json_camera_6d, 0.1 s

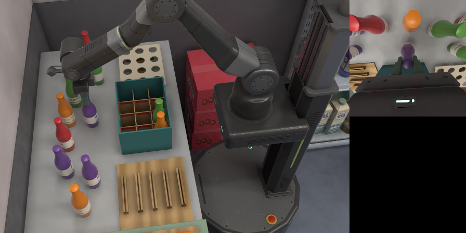R -317 -65 1423, 0 61 79, -14 -79 60, 27. Base. Camera 1238, 0 -61 -79
{"arm": {"position": [-0.317, -0.065, 1.423], "rotation": [-0.989, 0.116, -0.086, -0.145, -0.786, 0.601], "gripper": 0.027}, "base": [0.000, 0.000, 0.000]}

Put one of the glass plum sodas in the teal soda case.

{"arm": {"position": [-0.317, -0.089, 1.391], "rotation": [-0.989, 0.115, -0.089, -0.145, -0.787, 0.600], "gripper": 0.000}, "base": [0.000, 0.000, 0.000]}
